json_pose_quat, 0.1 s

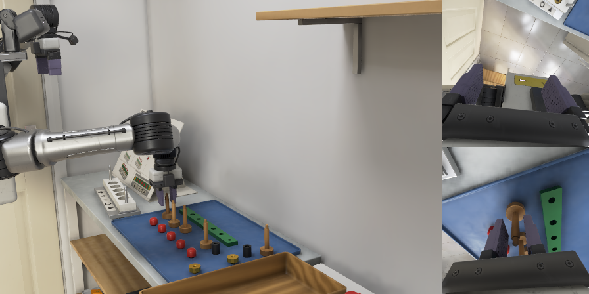R 521 -202 64, 0 0 -100, 96 -27 0, 28. L 309 140 468, 0 0 -100, 0 -100 0, 94. Base. Camera -292 -1592 596, 58 78 -22, 80 -60 -3
{"right": {"position": [0.521, -0.202, 0.064], "rotation": [0.000, 0.796, 0.605, 0.000], "gripper": 0.028}, "left": {"position": [0.309, 0.140, 0.468], "rotation": [0.000, 1.000, 0.000, 0.000], "gripper": 0.094}, "base": [0.000, 0.000, 0.000]}

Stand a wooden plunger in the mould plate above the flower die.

{"right": {"position": [0.521, -0.201, 0.064], "rotation": [0.000, 0.799, 0.601, 0.000], "gripper": 0.000}}
